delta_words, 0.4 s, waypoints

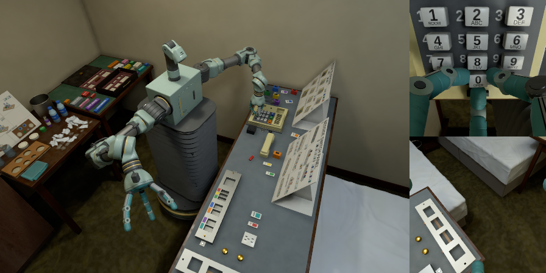R -207 745 393, 39 49 -78, -88 44 -16, 142, tips 0 -82 147, 71 41 147, -71 41 147. L 274 1135 1304, 0 100 0, 9 0 -100, 14, tips 0 18 147, 15 -9 146, -8 -4 143. Base. Camera 1182, -4 71 70, 100 6 0

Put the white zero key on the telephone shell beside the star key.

R right 1 tipaway 0t500500500m500500500 L down 1 tipaway 0 open 4t500502500i502499500m498498500 B500500500
